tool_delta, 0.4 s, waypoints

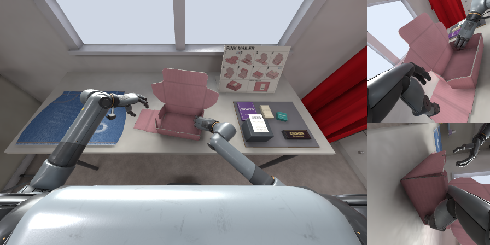R 108 638 393, 13 75 65, -97 -5 25, 7, tips 13 37 121, 25 60 123, 6 61 123, -14 62 120. L -238 530 410, 14 98 12, -72 18 -67, 62, tips 17 -8 123, 27 -86 125, 6 -86 125, -16 -86 121. Base. Camera 669, 0 85 53, 100 0 0

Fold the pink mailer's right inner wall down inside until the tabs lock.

R513497516500499499494t506515496i500496499m500497500r500500500 L498499502500500500501t501501500i500500500m500500500r500500500 B500500500
